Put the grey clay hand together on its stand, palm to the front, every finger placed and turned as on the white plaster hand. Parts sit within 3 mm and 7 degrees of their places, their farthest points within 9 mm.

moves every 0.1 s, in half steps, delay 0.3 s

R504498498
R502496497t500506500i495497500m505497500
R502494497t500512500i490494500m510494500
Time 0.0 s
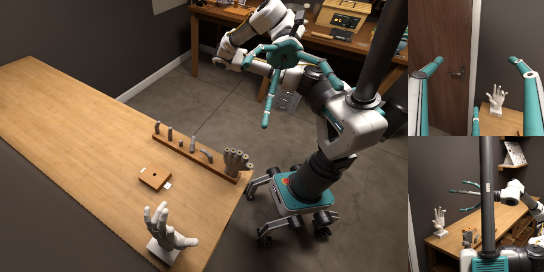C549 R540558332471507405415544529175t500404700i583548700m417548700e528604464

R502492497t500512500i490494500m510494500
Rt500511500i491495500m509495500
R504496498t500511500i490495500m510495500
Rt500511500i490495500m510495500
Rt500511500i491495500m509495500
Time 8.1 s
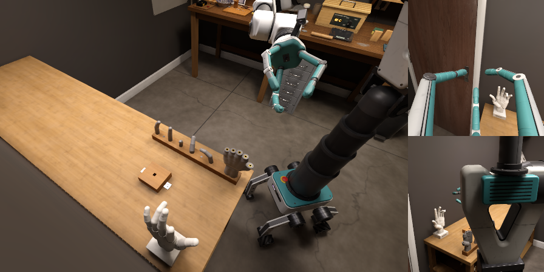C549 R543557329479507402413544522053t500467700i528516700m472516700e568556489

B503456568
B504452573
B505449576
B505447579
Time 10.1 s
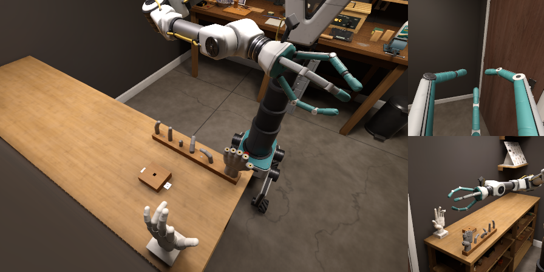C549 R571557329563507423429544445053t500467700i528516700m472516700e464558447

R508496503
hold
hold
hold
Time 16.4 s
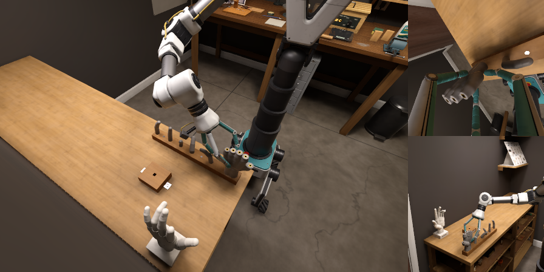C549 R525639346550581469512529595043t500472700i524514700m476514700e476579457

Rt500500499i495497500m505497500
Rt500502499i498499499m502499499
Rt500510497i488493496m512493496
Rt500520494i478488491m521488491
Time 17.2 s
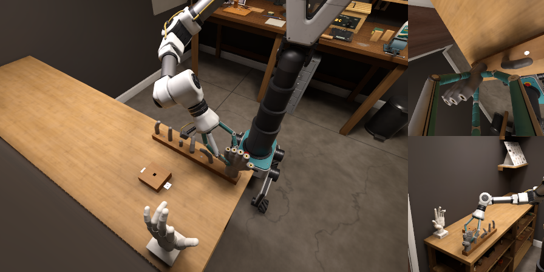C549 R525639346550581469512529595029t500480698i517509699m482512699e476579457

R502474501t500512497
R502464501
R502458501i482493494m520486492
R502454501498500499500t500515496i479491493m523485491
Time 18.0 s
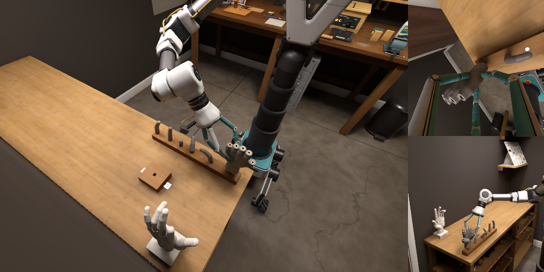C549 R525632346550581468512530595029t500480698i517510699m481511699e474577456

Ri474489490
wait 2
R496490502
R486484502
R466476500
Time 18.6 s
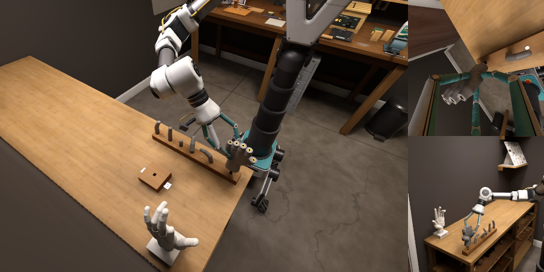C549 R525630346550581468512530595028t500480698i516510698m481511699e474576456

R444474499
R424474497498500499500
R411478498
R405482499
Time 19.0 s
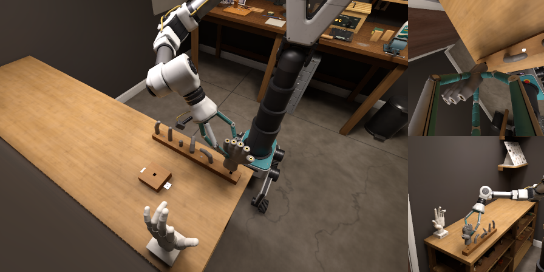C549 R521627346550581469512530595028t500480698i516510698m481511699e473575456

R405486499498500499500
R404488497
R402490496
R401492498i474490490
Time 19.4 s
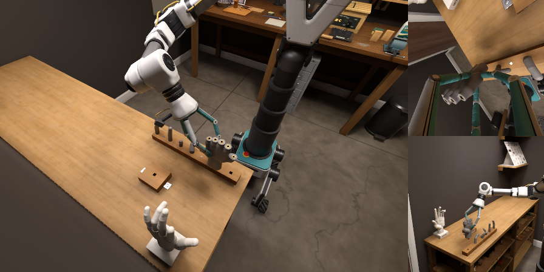C549 R504624345551580468512530595028t500480698i516510698m481511699e470571457

R399492497498500499500
R401494498
R401494498
R404498497
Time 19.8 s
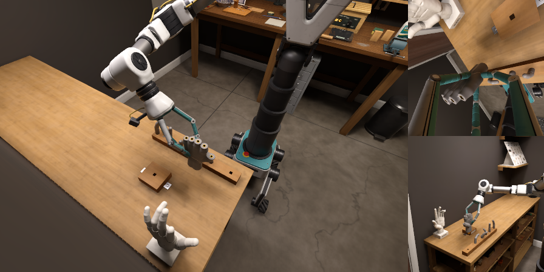C549 R486624344551580468512530595028t500480698i516510698m481511699e468568455

R405500499
R408504498500500500500
R412510499
R428516500
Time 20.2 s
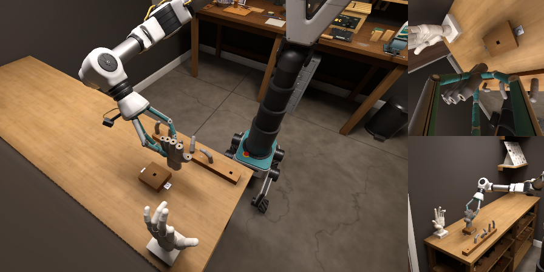C549 R471624343552579468512531594028t500480698i516511698m481511699e467566451

R446522500
R470524501499500502500t499517495i475490491
R487524501
R499518502
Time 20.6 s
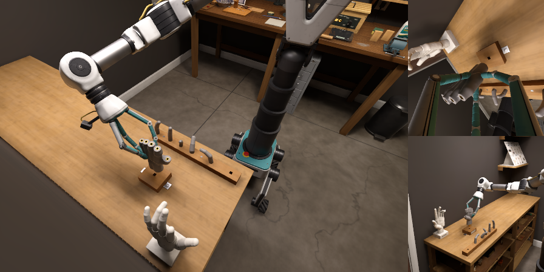C549 R456627343553579468512530595028t500480698i516511698m481511699e467562441

R502512501
hold
hold
hold
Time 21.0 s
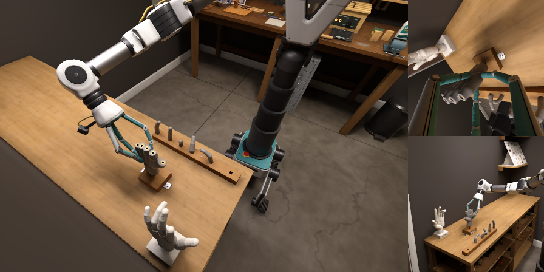C549 R453631342552579468512531594028t500480698i516511698m481511699e468563438

hold
Rt499517495i476490491m530483486
hold
hold
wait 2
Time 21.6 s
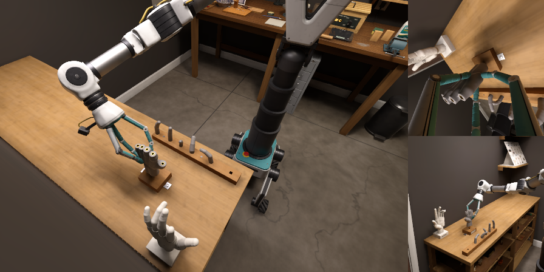C549 R453632342552579468512531594028t500480698i516511698m481511699e468563438

R505494503
hold
R505492503t499516495i476491492m530482486
hold
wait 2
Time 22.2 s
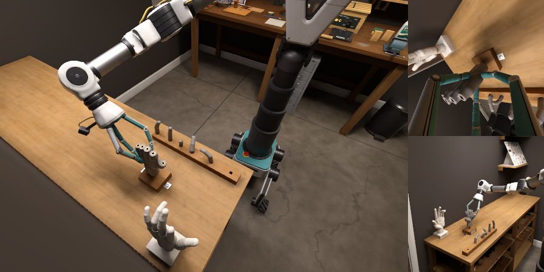C549 R454632342552579468512531594028t500480698i516511698m481511699e468563439

R506498502498498499500
R506500502
R507504500t499516495
R506506502497500500500t499516495
R506506502t499516495
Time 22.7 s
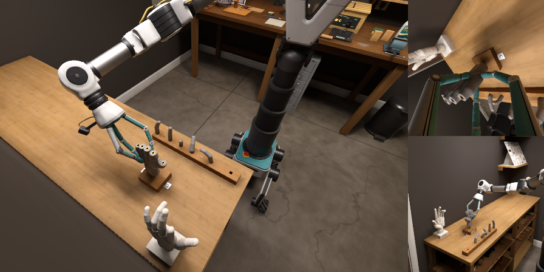C549 R454632342552579468511531594028t500480698i516511699m481511699e468563439

R503504502t499516495m531482485
Rt499516495
R503500502t499516495i477492492
Rt499516495
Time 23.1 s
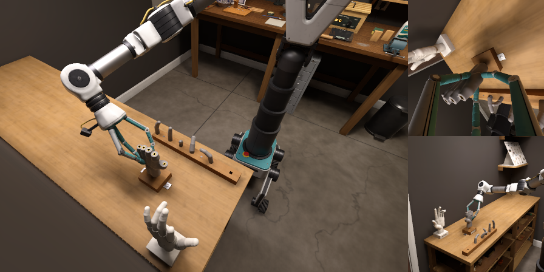C549 R454633342552579467511532594028t500480698i516511699m481511699e469564439

Rt499516495
Rt499516495
Rt499516495
Rt499516495
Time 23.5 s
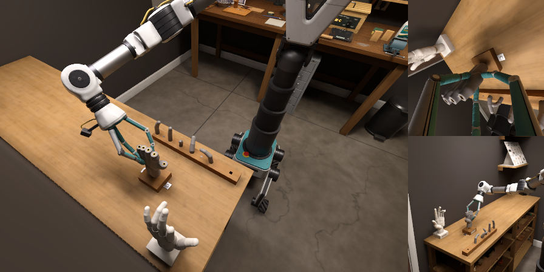C549 R454634342552579467511532594028t500480698i516511698m481511699e469564439

Rt499516495
R504498501t499516495
R504502501t499516495
R504506501t499516495
R504510501t499516495
R504512501t499516495
R504512501502500501500t499516495
R506514502t499516495
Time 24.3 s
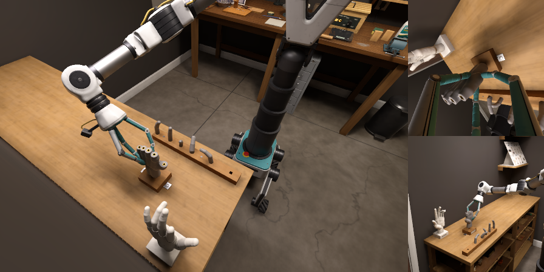C549 R454635342552578467511532594028t500480698i516511698m481511699e469564438

R506514502t499516495
R506516502t499516495i477493492
R506516502t499516495
R506516502t499516495
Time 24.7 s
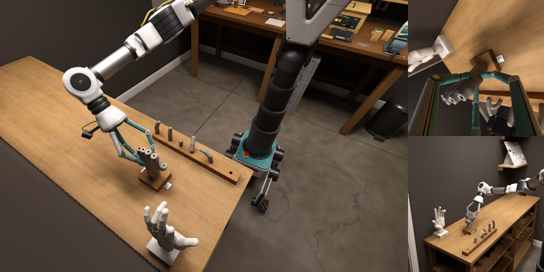C549 R454636342552579467511532594028t500480698i516511698m481511699e470564438

R506514502t499516495
R506514502t499516495
R506514502t499516495
R506514502t499515495i478493493
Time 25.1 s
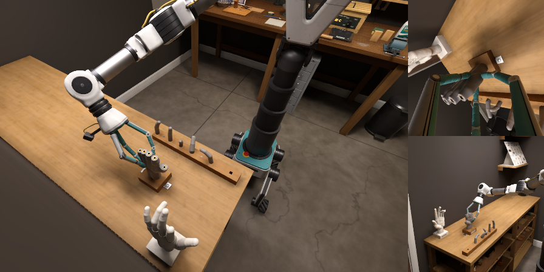C549 R454639342552579467511532594028t500480698i516511698m481511699e470565437

R503496502t499515495
R504494501t499515495
Rt499516495m532483485
Rt499515496
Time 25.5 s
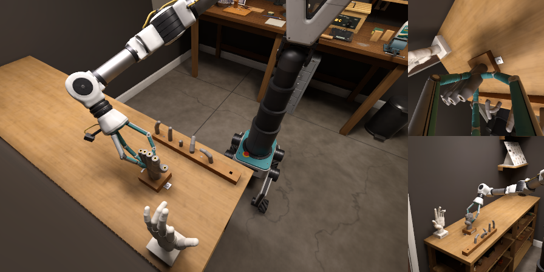C549 R454639342552579467511532594028t500480698i515511698m480511699e471565436

Rt499515496
Rt499515496
Rt499508498i487496497m518490494
Rt500501500i499500500m502499500
R503496502t500499500i501500500m499500500
Rt500498500i501501500m499501500
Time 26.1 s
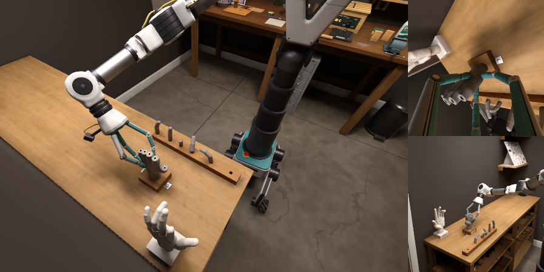C549 R454639342552579467511532594030t500480698i517512699m479512699e470565437

Rt500498500i501501500m499501500
Rt500498500i502502500m499501500
Rt500492500i508504500m495503500
Rt500491501i508504501
Ri507502501
R503496502t500498501i501499501m500499500
R499490504t500505499i494495498m507496498
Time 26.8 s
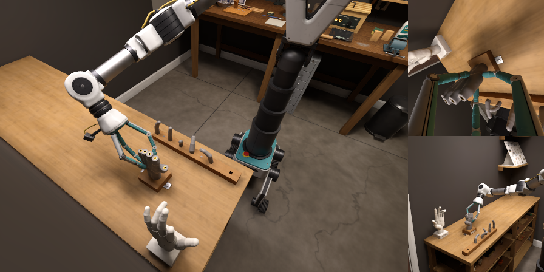C549 R454639342552579467511532594042t500473699i522515699m475515699e470565437

R493480510t500501500i499499500m501499500
R484462516t500504499i495497499m505497499
R475448521t500499501i503502501m498501501
R471434526502502501500
R475430531500504503500
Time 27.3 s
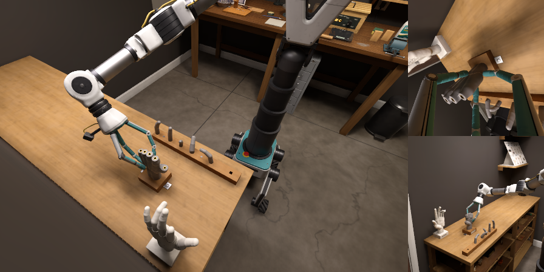C549 R453637343552579467511532594042t500472699i523513699m477513699e469564438

R495432538498512506500
R523440546497520510500
R557458555495528514500
R585474560494532515500
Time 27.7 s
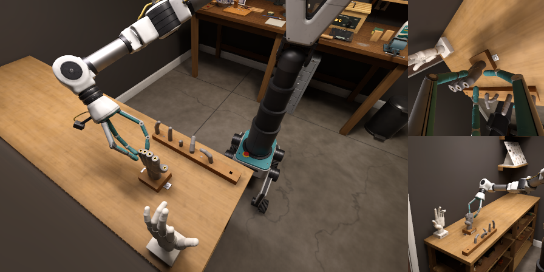C549 R448627347551580467512531594044t500471700i525514699m476514699e465560445

R605492560491534516500
R613504559490534515500
R616514558489532512500
R614524557487532511500
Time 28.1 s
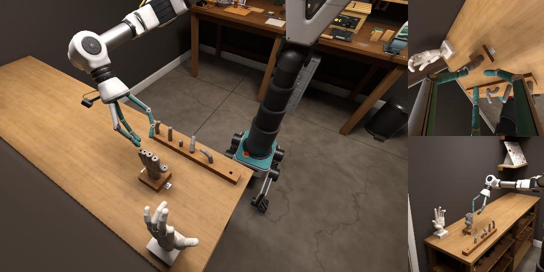C549 R455622356537583457525535590045t500471700i525514699m476514699e463557473

R613534556489530509500
R611544555487528508500
R605552553488524506500
R597562550489520505500
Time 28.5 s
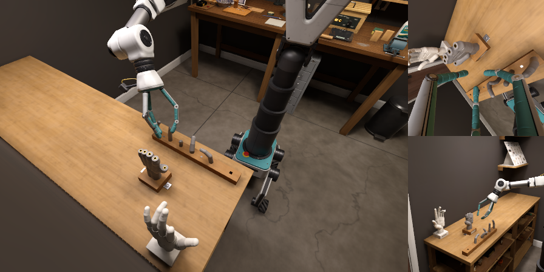C549 R472625365519582446539544581045t500471700i525514699m476514699e462545492

R576566532492514501500
R553568511494508501500
R528560488
R512550477
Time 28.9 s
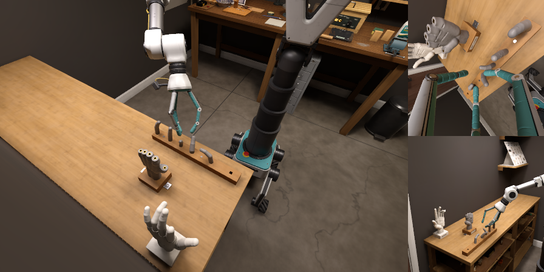C549 R486633373509579440547550573045t500471700i525514699m476514699e463541497

R504534473
R502522480
hold
hold
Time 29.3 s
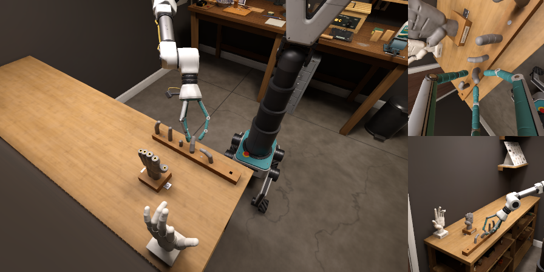C549 R493644372507578437549552570045t500471700i525514699m476514699e466552497

hold
hold
hold
hold
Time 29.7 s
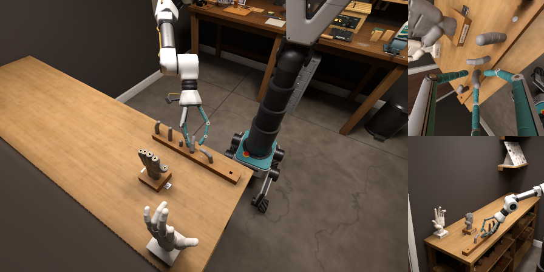C549 R492647370506578438549552570045t500471700i525514699m476514699e468556495

R504498501
R503500500
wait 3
R504498498t500502500i499499500m501499500
Rt500506500i496497500m504498500
R504500498
R504498498t500506500i496498500m504498500
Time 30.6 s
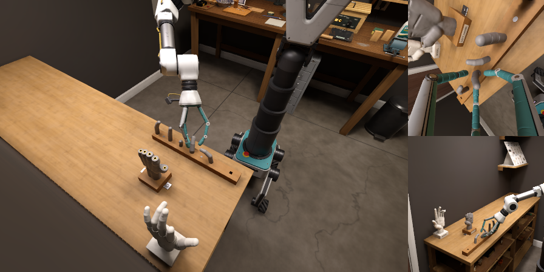C549 R492647370506578438549552570045t500471700i525514699m476514699e468557495

Rt500506500i496498500m504498500
Rt500506500i496498500m504498500
Rt500506500i496498500m504498500
Rt500506500i496498500m504498500
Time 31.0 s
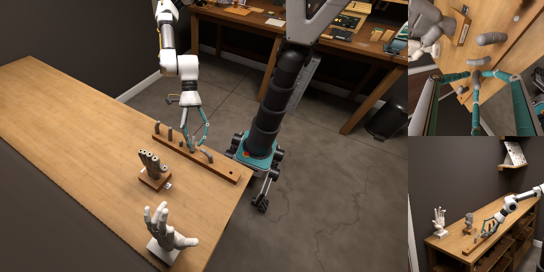C549 R492647369506578438549552570031t500479700i520511699m481511699e468557495

Rt500506500i496498500m504498500
Rt500506500i496498500m504498500
Rt500500499i496498500m504498500
Ri496498500m500499500
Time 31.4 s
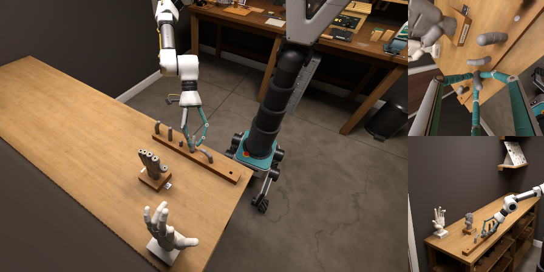C549 R492647369506578437549552570019t500486700i515509699m486509699e468557495

R503492502t500506498i496498498m504497498
R503484502t500514496i489494495m511493495
R504470501t500519494i482490492m520489492
R504460501t500518494i480488492m522487491
R504462501t500516494i480487491
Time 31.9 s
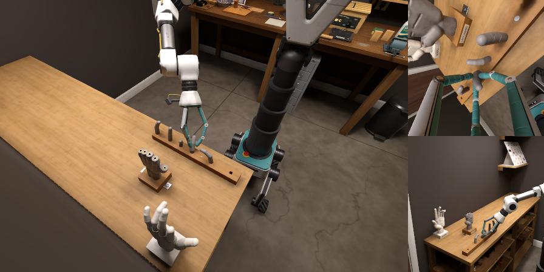C549 R492647369506578438549552570016t500488699i513508699m486508699e468557495

R503470502
R503480500i480488491
hold
hold
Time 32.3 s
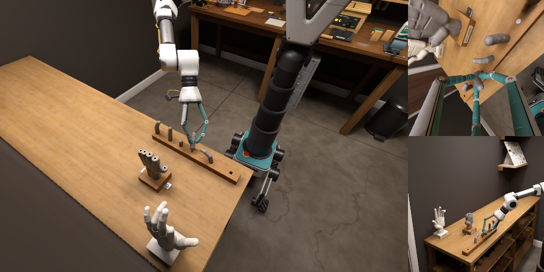C549 R493641369506578438549552570013t500491699i512507699m488509699e466554495

hold
hold
R504490498501504498500i479490491m521486490
R502482494505512496500
